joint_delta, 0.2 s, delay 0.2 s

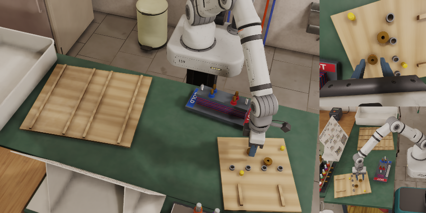R joints -33 45 87 0 48 -65, 570 334 43, 0 0 -100, 99 14 0, 40. Torso joints 536. Base. Camera 1456 284 1156, -64 -22 -74, -32 95 0

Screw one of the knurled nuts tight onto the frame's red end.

R500508501500490501500 B500500500
